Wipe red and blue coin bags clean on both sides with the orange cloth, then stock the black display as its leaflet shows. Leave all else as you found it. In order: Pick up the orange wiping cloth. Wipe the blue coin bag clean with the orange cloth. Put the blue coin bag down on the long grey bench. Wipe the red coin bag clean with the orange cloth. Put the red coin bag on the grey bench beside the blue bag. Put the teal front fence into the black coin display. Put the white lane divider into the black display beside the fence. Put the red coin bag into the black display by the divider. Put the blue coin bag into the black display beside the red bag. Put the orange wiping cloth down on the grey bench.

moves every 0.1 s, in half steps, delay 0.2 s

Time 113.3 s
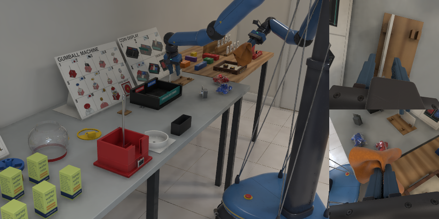C523 R627638815433561457441490580007e693607765 L523673787516594530588500453035e568592717

hold
L500498500
L500498500501500502465
hold
hold
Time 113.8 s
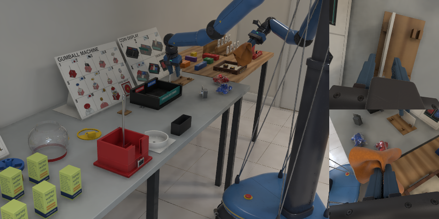C523 R627638815433561457440490580007e693607765 L523674787515594530589500453035e568592717

hold
hold
hold
hold
hold
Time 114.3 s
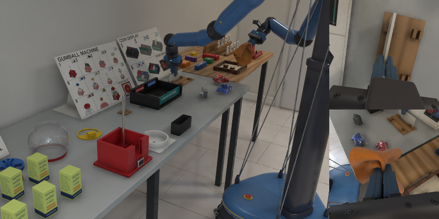C523 R627638815433561457441490580007e693607765 L523674787515594530588501453004e569592717

hold
L502494499
L502486499499498498500
L502470499
L501454497
L497440493502494499500
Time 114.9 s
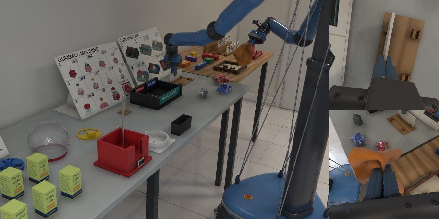C523 R627638815433561457440490580007e693607765 L523672787516594530588500453004e569593716

L492432486502490499500
L483436468499480498500
L471444447497468497500
L464456428497458497500
L461466417497450497500
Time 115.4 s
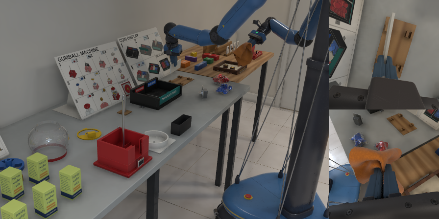C523 R627638815433561457440490580007e693607765 L520655781512594532593500465004e573599709

L461474410497446499500
L462480408498446501500
L465484404498444501500
L468486403498442501500
L471490404501442502500
